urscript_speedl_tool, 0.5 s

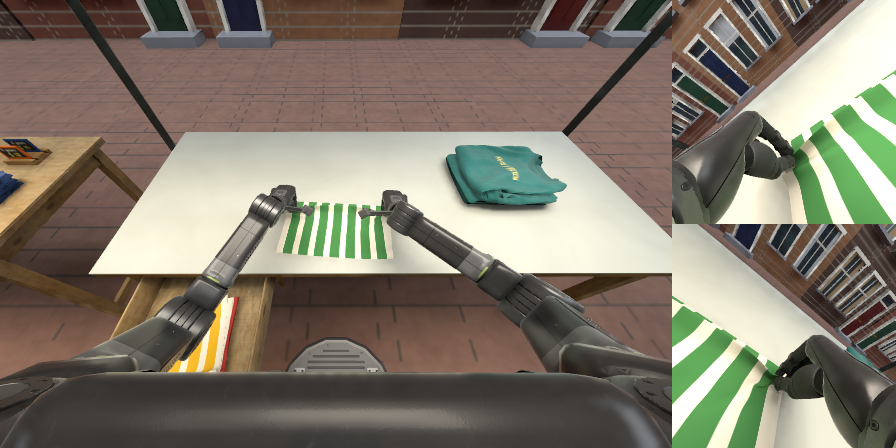R 170 612 496, 2 96 27, 7 -27 96, 0, tips 15 41 125, 19 54 126, 2 48 126, -12 47 121, -28 50 109. L -153 612 518, 2 96 27, -7 27 -96, 0, tips 15 -36 125, 20 -50 126, 9 -51 127, -13 -47 121, -27 -49 109. Base. Head 0 54. Camera 1446, 0 81 58, 100 0 0

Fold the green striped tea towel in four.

speedl(in_tool([-0.002, -0.063, -0.011, -0.33, 0.00, 0.00]), a=5) # right
rq_move(255) # right
set_thumb([0.000, 0.000, 0.000]) # right
set_index([0.000, 0.000, 0.000]) # right
set_middle([0.000, 0.000, 0.000]) # right
set_ring([0.000, 0.000, 0.000]) # right
set_little([0.000, 0.000, 0.000]) # right
speedl(in_tool([0.000, 0.063, -0.011, 0.32, -0.01, 0.00]), a=5) # left
rq_move(255) # left
set_thumb([0.000, 0.000, 0.000]) # left
set_index([0.000, 0.000, 0.000]) # left
set_middle([0.000, 0.000, 0.000]) # left
set_ring([0.000, 0.000, 0.000]) # left
set_little([0.000, 0.000, 0.000]) # left
set_base([0.000, 0.000, 0.000])
set_head([0.00, 0.00])
